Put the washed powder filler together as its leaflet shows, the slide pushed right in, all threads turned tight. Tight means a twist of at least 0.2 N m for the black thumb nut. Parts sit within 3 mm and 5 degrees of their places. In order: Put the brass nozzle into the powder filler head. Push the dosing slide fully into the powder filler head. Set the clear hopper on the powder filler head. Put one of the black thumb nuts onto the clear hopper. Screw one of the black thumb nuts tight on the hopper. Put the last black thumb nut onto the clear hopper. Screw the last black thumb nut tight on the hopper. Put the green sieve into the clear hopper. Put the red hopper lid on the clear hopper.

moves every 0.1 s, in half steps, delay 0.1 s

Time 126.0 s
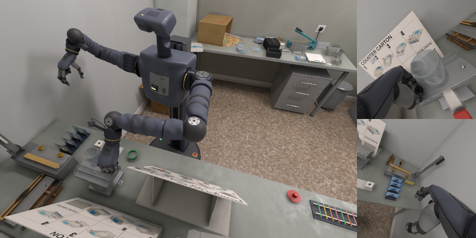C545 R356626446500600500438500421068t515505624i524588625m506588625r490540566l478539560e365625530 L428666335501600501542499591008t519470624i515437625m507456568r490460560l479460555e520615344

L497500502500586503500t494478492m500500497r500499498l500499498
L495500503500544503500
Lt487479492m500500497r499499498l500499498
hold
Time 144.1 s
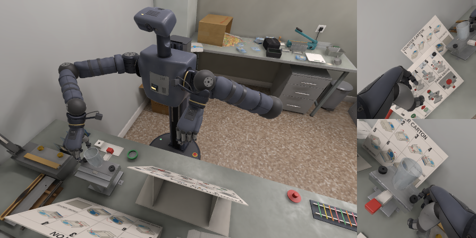C545 R392666355500600500486500401035t515515624i514585625m506544574r490540566l479539560e353615450 L506626345500600500547500588018t516476624i515430625m506456574r490460566l479461560e591611372

R534500530i501494500
R540500501
R535500470i501497500
R514500458i501500500
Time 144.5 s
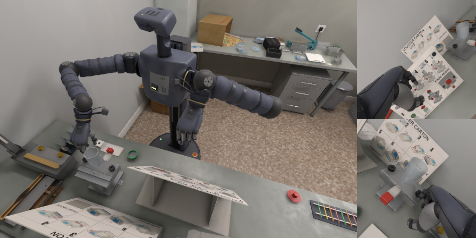C545 R398666359500600500486500401032t515514624i514579625m506544574r490540566l479539560e353615449 L506626345500600500547500588018t516476624i515430625m506456574r490460566l479461560e591611372

R493502459i501504500e513496474
R475502469i500507500e506494488
R464500481i499508500
R458500500i497508501
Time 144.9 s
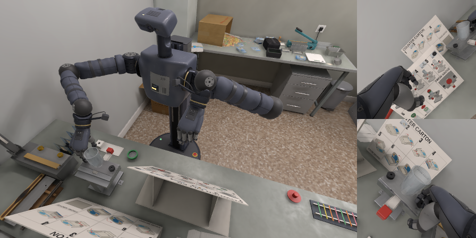C545 R399666351501600500487500401031t515515624i517577625m506544574r490540566l479539560e356615443 L506626345500600500547500588018t516476624i515430625m506456574r490460566l479461560e591611373

R463502517i497503500
R476502532i498499500
R493498539i499497500
R517498537i500496500
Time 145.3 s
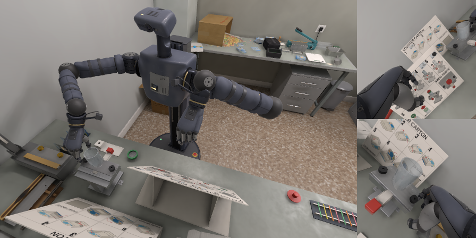C545 R392666355501600500486500401034t515515624i514584625m506544574r490540566l479539560e353615450 L506626345500600500547500588018t516476624i515430625m506456574r490460566l479461560e591611372

R534498527i501496500
R539500499i502497500
R534502468
R514502458i501501500e518496460
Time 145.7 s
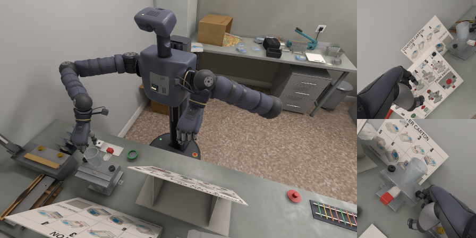C545 R398666359500600500486500401032t515514624i514578625m506544574r490540566l479539560e353615449 L506626345500600500547500588018t516476624i515430625m506456574r490460566l479461560e591611372

R494502460e513494474
R476502470i499507501
R466502480i499508500
R469502490i498508500
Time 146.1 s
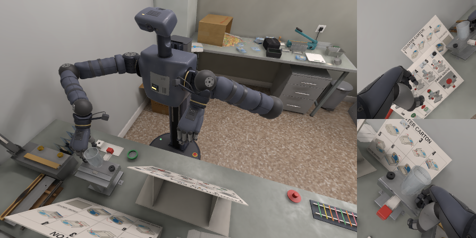C545 R399666351501600500487500401031t515515624i517578626m506544574r490540566l479539560e356615443 L507626345500600500547500588018t516476624i515430625m506456574r490460566l479461560e591611373

hold
Ri499500500
Ri500498500
Ri500497500
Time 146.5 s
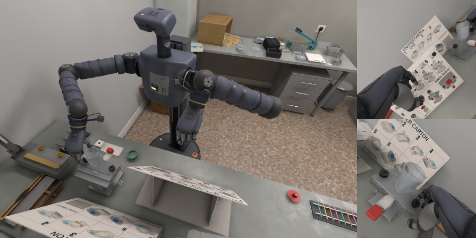C545 R395666350501600500486500401034t515515624i515583625m506544574r490540566l479539560e356615443 L506626345500600500547500588018t516476624i515430625m506456574r490460566l479461560e591611372

hold
R492498506i500497500
R483498514
R481500526i500496500
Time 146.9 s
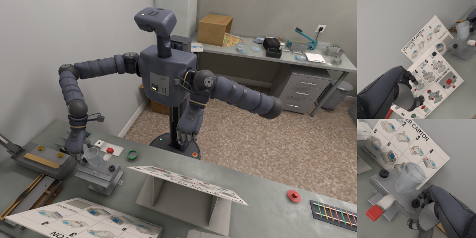C545 R395666350500600500486500401033t515514624i515582625m506544574r490540566l479539560e356615444 L506626345500600500547500588018t516476624i515430625m506456574r490460566l479461560e591611372

R488500535
R505500541i501493500
R526500540
R540500518i501496500
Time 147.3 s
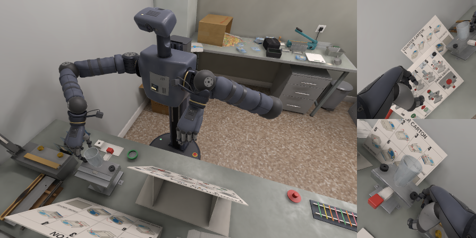C545 R393666357500600500486500401032t515514624i514580625m506544574r490540566l479539560e353616450 L506626345500600500547500588018t516476624i515430625m506456574r490460566l479461560e591611372

R539500482i501500500e516492464
R524500461i500502500
R503500459i500503500
R482500468i499505500
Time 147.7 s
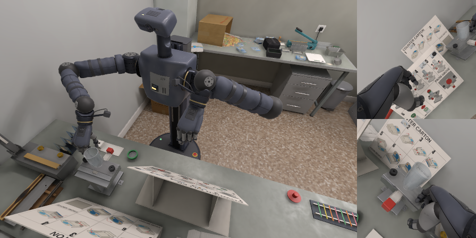C545 R400666355500600500486500401030t515515624i516575625m506544574r490540566l479539560e355615445 L506626345500600500547500588018t516476624i515430625m506456574r490460566l479461560e591612372

R469500478i498506500
R461502491i498507500
R460502509i497504500
R470502526i498500500
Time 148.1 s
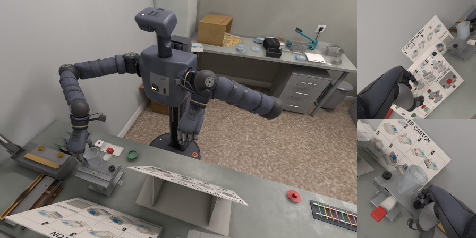C545 R396666350500600500487500401033t515515624i516582625m506544574r490540566l479539560e356615443 L506626345500600500547500588018t516476624i515430625m506456574r490460566l479461560e591612372

R487500536i499498500
R506498540i500497500
R527498535i501496500
R538500515e504490492
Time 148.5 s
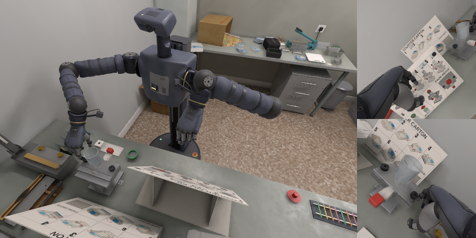C545 R393666357500600500486500401034t515514624i513582625m506544574r490540566l479539560e353616450 L506626345500600500547500588018t516476624i515430625m506456574r490460566l479461560e591612372

R540502484i502497500
R525500463i501499500
R503500456i501503500
R483502466i500505500
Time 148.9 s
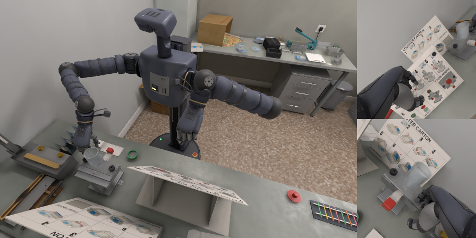C545 R400666356500600500486500401030t515514624i515575625m506544574r490540566l479539560e355615445 L506626345500600500547500588018t516476624i515430625m506456574r490460566l479461560e591612372

R469502478i499507500
R461502493i498507500
R460502509i497504500
R470502524
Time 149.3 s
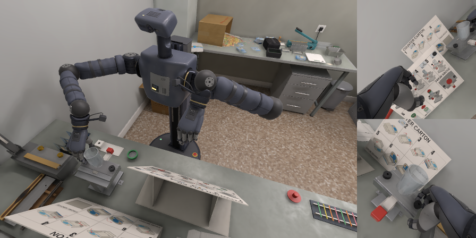C545 R396666350500600500487500401033t515515624i516582625m506544574r490540566l479539560e356615444 L506626345500600500547500588018t516476624i515430625m506456574r490460566l479461560e591612372

R484500536i499497500
R506498540i500496500
R528500536
R539500517i501496501
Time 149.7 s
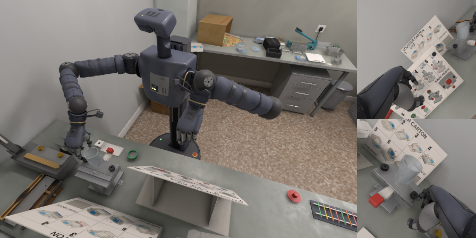C545 R393666357500600500486500401034t515514624i513583625m506544574r490540566l479539560e353616450 L506626345500600500547500588018t516476624i515430625m506456574r490460566l479461560e591612372

R537500483i502498501e516492464
R524500461i501499500
R504502458
R483502466i499506500
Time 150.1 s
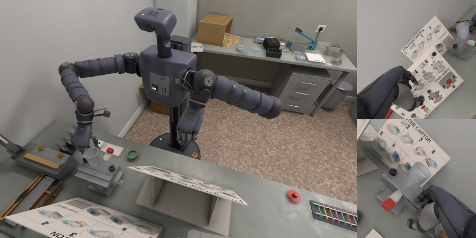C545 R400666356500600500486500401030t515514624i515575626m506544574r490540566l479539560e355615445 L506626345500600500547500588018t516476624i515430625m506456574r490460566l479461560e591612372

R468502476
R466502487i498508500
Ri498505500
Ri499501500
